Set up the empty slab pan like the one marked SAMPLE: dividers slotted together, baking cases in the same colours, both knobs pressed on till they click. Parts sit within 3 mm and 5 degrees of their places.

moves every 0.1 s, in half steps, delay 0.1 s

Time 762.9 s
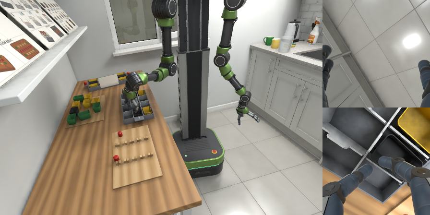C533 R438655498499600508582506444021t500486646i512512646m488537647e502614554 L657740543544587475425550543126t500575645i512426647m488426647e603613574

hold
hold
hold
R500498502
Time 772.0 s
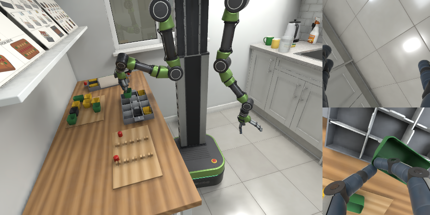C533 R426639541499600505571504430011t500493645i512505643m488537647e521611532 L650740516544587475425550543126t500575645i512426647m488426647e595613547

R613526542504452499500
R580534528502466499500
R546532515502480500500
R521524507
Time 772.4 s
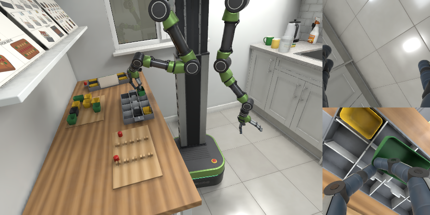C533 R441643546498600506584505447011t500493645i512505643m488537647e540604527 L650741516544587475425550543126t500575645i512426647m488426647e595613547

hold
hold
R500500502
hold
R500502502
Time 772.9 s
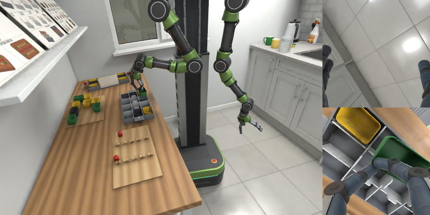C533 R443645547498600507586505449011t500493645i512505643m488537647e544601525 L650740516544587475425550543126t500575645i512426647m488426647e595613547

R500518502495502503500
R499538504494504507500
R499560504494504507500
R500572502497502505500
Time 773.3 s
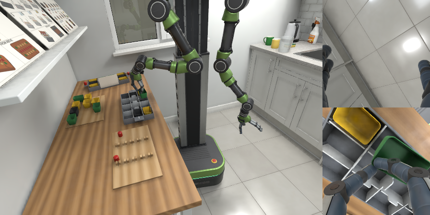C533 R443649547496600505585506448011t500493645i512505643m488537647e544601523 L650740516544587475425550543126t500575645i512426647m488426647e595613547

R500566502
R500552500
R500530502
hold
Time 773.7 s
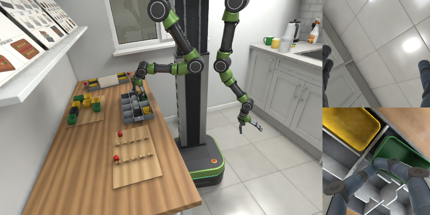C533 R443659547495600503585506447011t500493645i512505643m488537647e545600522 L650740516544587475425550543126t500575645i512426647m488426647e595613547

hold
hold
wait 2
R498500500
R496500499
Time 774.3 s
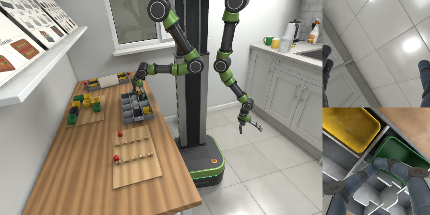C533 R443660547494600504585507447011t500493645i512505643m488537647e545600522 L650740516544587475425550543126t500575645i512426647m488426647e595613547

hold
hold
hold
Rt500498500i500503502
Ri500504502
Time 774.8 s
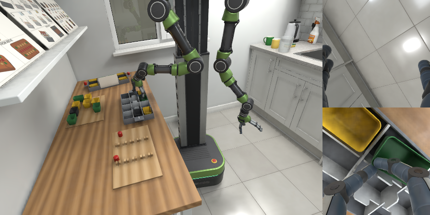C533 R442660547494600504585507447011t500493645i512505643m488537647e545601522 L650740516544587475425550543126t500575645i512426647m488426647e595613547

hold
Rt500498500
Rt500498500i500503501
Rt500497500i500503501
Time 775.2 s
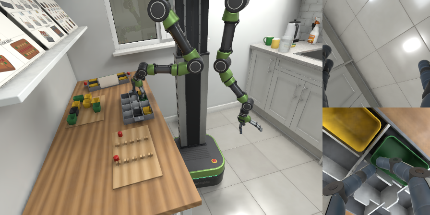C533 R442660547494600504585507447015t500490645i512509645m488537647e545601522 L650740516544587475425550543126t500575645i512426647m488426647e595613547

Rt500497500i500504501
Rt500497500i500503501
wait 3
R500484502
R494466501
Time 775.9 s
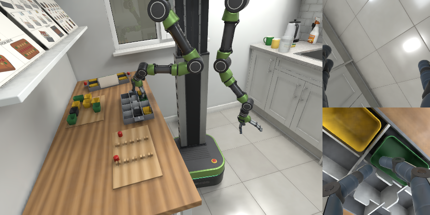C533 R442660547494600504585507447022t500486645i512513646m488537647e545601522 L650740516544587475425550543126t500575645i512426647m488426647e595613547

R473444502
R442434502
R402442505499500498500
R369458505
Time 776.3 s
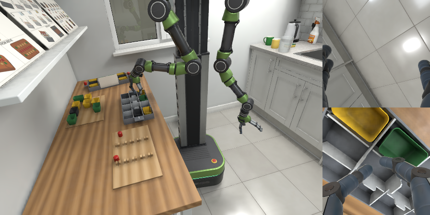C533 R437651547494600504585507447022t500486645i512513646m488537647e542602523 L650741516544587475425550543126t500575645i512426647m488426647e595613547

R348476506
R340484506499498498500
R338490506499498498500
R340492506499498498500
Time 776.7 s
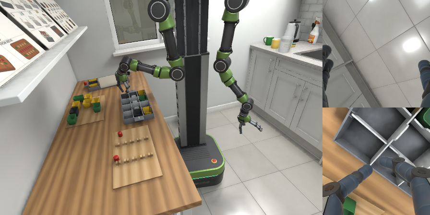C533 R413647548496600503585505448022t500486645i512513646m488537647e517612528 L650740516544587475425550543126t500575645i512426647m488426647e595613547

R340494504
R340494504499500498500
R340496504
R340496506498498500500
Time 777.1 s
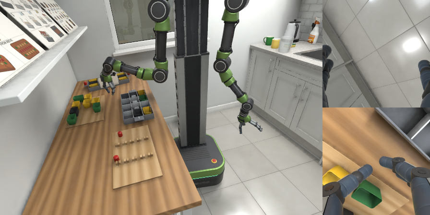C533 R386646549498600502585503448022t500486645i512513646m488537647e489614531 L650740516544586475425550543126t500575645i512426647m488426647e595613547

R342496507498498500500
R344496507
R346498506498500500500
R353504505498500500500
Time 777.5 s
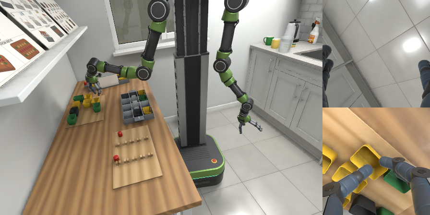C533 R360646550500600501586501449022t500486645i512513646m488537647e463608533 L650740516544586475425550543126t500575645i512426647m488426647e595613547

R363512506
R379522506
R411530503
R444534503500498502500
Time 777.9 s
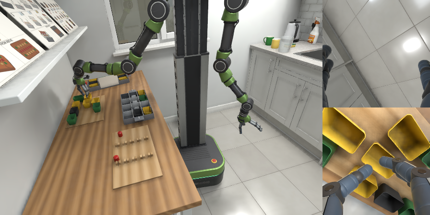C533 R335649551501600500586499449022t500486645i512513646m488537647e436592535 L650740516544586475425550543126t500575645i512426647m488426647e596613547

R475526502
hold
hold
R502502500
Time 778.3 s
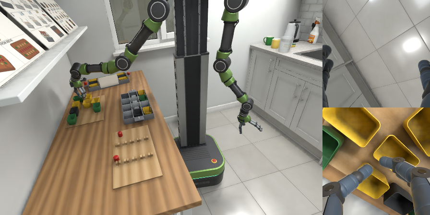C533 R331653551501600500586499449022t500486645i512513646m488537647e432588535 L650740516544586475425550543126t500575645i512426647m488426647e596613547

hold
hold
R502498500
hold
R504500501
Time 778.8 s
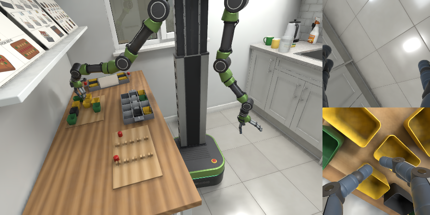C533 R331653551500600500586500449022t500486645i512513646m488537647e432589535 L650740516544586475425550543126t500575645i512426647m488426647e596613547

R504512501
R504526499500502500500
R504538499
R502538500
R502528500
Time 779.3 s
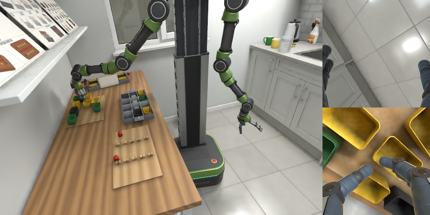C533 R332657551500600500586500449022t500486645i512513646m488537647e432588535 L650740516544586475425550543126t500575645i512426647m488426647e596613547

hold
hold
hold
hold
hold
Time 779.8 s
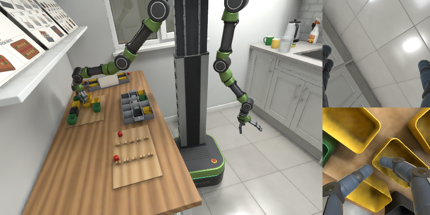C533 R332660551500600500586500449022t500486645i512513646m488537647e431588535 L650740516544586475425550543126t500575645i512426647m488426647e596613547

hold
R504496501
hold
hold
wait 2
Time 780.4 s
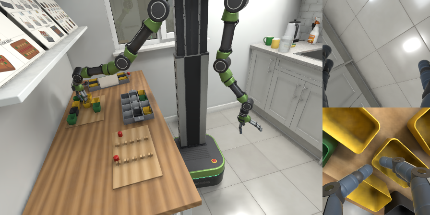C533 R332660551500600500586500448022t500486645i512513646m488537647e432588535 L650740516544586475425550543126t500575645i512426647m488426647e596613547

Rt500502501i500496499
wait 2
Rt500503499i500496498
Rt500504499i500496498
Ri500496498
Rt500503499i500496498
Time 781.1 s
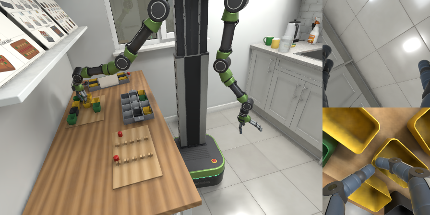C533 R332660551500600500586500449014t500490645i512507644m488537647e432588535 L650740516544586475425550543126t500575645i512426647m488426647e596613547

Rt500502500i500496498
Rt500503499
hold
Rt500503499i500497498
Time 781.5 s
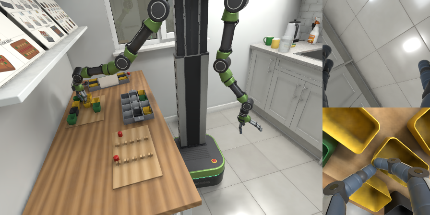C533 R332660551500600500586500449012t500492645i512505643m488537647e432588535 L650740516544586475425550543126t500575645i512426647m488426647e596613547

Rt500503499
hold
hold
R504480499
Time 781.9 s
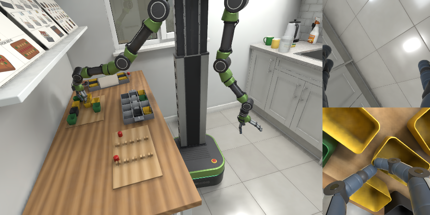C533 R332660551500600500586500449011t500493645i512505643m488537647e432588535 L650740516544586475425550543126t500575645i512426647m488426647e596613547

R504458499
R504428499
R513408499
R550408498
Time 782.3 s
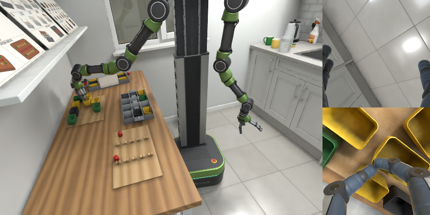C533 R332653551500600500586500448011t500493645i512505643m488537647e433589535 L650740516544586475425550543126t500575645i512426647m488426647e596613547

R598422493502500500500
R640448491
R661466488504500499500
R670480486
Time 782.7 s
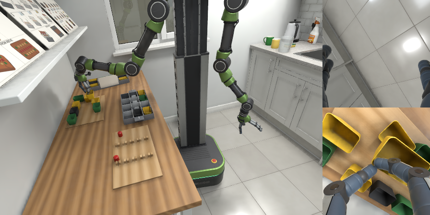C533 R347641550499600501586501448011t500493645i512505643m488537647e445599534 L650740516544586475425550543126t500575645i512426647m488426647e596613547

R672490486502500499500
R672494486502500499500
R672496486502500499500
R672496486504502499500
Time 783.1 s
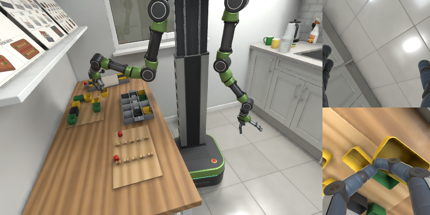C533 R375639547498600503586503449011t500493645i512505643m488537647e470610532 L650740516544586475425550543126t500575645i512426647m488426647e595613547

R672498486
R670500488504502499500
R663506488
R653514490
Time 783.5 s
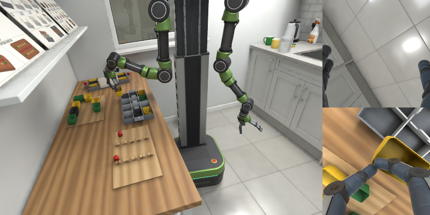C533 R406639545498600505585505448011t500493645i512505643m488537647e503614530 L650740516544586475425550543126t500575645i512426647m488426647e595613547

R638524490502500499500
R605532493
R569536494
R533528498
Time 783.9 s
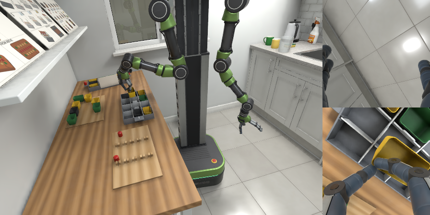C533 R424642543498600506585505448011t500493645i512505643m488537647e522611530 L650740516544587475425550543126t500575645i512426647m488426647e595613547

hold
hold
hold
hold
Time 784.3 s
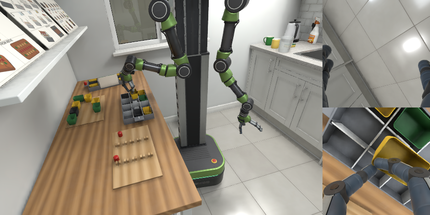C533 R427645543498600506585505448011t500493645i512505643m488537647e527609530 L650740516544587475425550543126t500575645i512426647m488426647e595613547

hold
hold
hold
R498502501
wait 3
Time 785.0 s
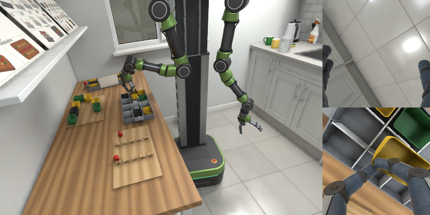C533 R427645543498600506585505448011t500493645i512505643m488537647e527609530 L650740516544587475425550543126t500575645i512426647m488426647e595613547

hold
R502518500499502504500
R501538502496502507500
R501562502
R501572502
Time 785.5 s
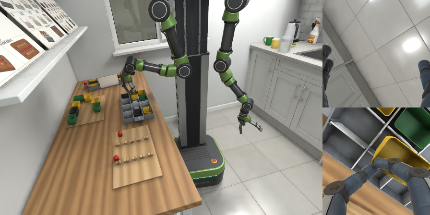C533 R427648543497600506585506447011t500493645i512505643m488537647e528609530 L650740516544587475425550543126t500575645i512426647m488426647e595613547

R500566500
R500550500
R500528500
hold
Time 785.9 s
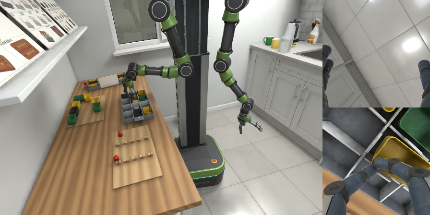C533 R427658543495600505585506447011t500493645i512505643m488537647e530608529 L650740516544587475425550543126t500575645i512426647m488426647e595613547

hold
hold
Rt500498500i500503502
Ri500504502
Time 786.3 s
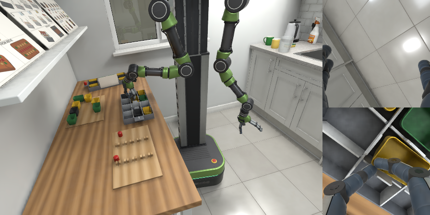C533 R427660543495600505585506447011t500493645i512505643m488537647e530608529 L650740516544587475425550543126t500575645i512426647m488426647e595613547

hold
Rt500498500
R500500502t500497500i500503501
Ri500504501
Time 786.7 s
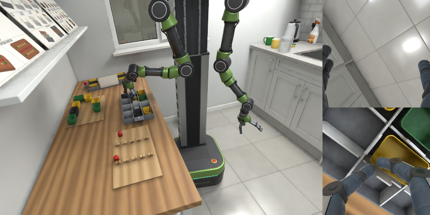C533 R427660543495600505585506447016t500490645i512509644m488537647e530608529 L650740516544587475425550543126t500575645i512426647m488426647e595613547

Rt500497501
Ri500502501
R500500500
Rt500499500
hold
Ri500500501
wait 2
R500490502
R500480502
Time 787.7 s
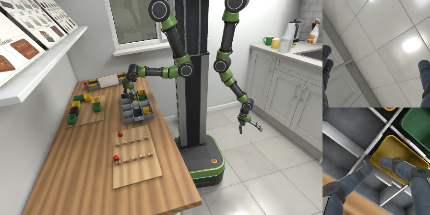C533 R427660543495600505585506447022t500486646i512513647m488537647e530608529 L650740516544587475425550543126t500575645i512426647m488426647e595613547

R500472502
R500472500
R500480500
hold
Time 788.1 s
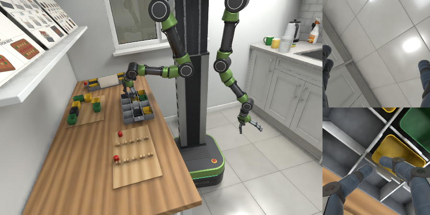C533 R427656543495600505585507447022t500486646i512513647m488537647e530608529 L650740516544587475425550543126t500575645i512426647m488426647e595613547

hold
hold
R504500499500510500500t500490500i500510500m500486500
R507500498498520500500t500489500
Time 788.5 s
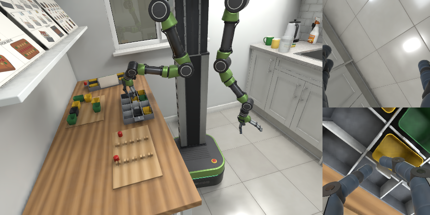C533 R427655543495600505585506447022t500486646i512513647m488537647e530608529 L650740516544587475425550543126t500575645i512426647m488426647e595613547

R511502497496532499500i500509500
R515502496496540499500
R518504494496546499500
R518504492496548499500
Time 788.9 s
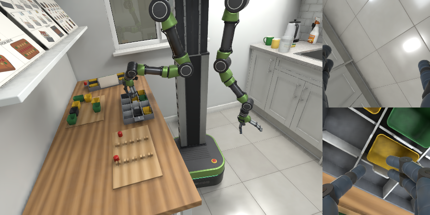C533 R429655542496600504574505433031t500475646i512523647m488524647e530608531 L650740516544587475425550543126t500575645i512426647m488426647e595613547

R518504492496548499500
R518504492497548497500
R518504494497548497500
R518504494495546497500
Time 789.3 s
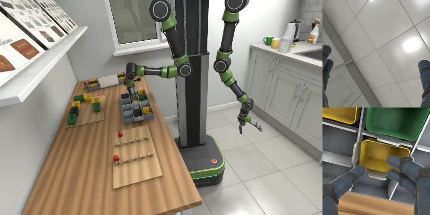C533 R432656541498600502549503413031t500475646i512524647m488524647e528609533 L650740516544587475425550543126t500575645i512426647m488426647e595613547

R516504494497542497500
R514504495497534497500
R509506498499522498500
R504508499
